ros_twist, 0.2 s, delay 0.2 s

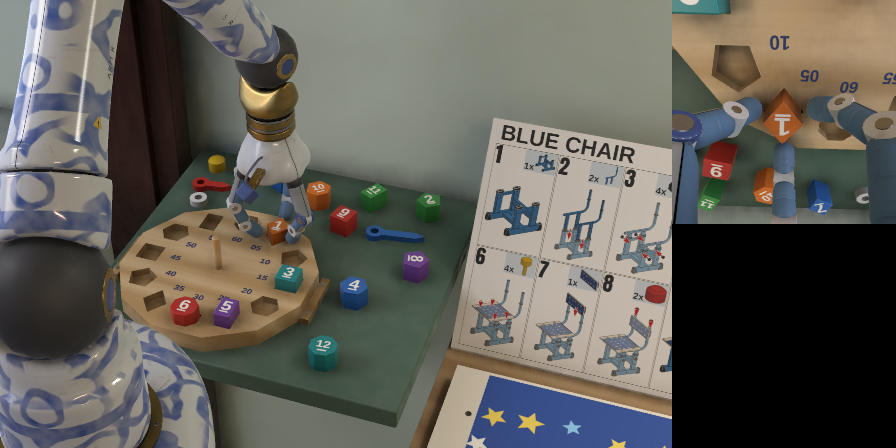R 521 -32 42, 2 -1 -100, 51 86 0, 40, tips 0 -28 147, 25 14 147, -24 14 147. Base. Camera -544 -453 935, 75 24 -62, 30 -95 0

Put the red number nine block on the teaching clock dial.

twist: {linear: {x: 0.087, y: -0.091, z: 0.074}, angular: {x: 0.02, y: 0.02, z: -0.04}}
gripper: {position: 0.042}
thumb: {thumb_x: 0.000, thumb_y: 0.000, thumb_z: 0.000}
index: {index_x: 0.000, index_y: 0.000, index_z: 0.000}
middle: {middle_x: 0.000, middle_y: 0.000, middle_z: 0.000}
cmd_vel: {linear: {x: 0.000, y: 0.000}, angular: {z: 0.00}}
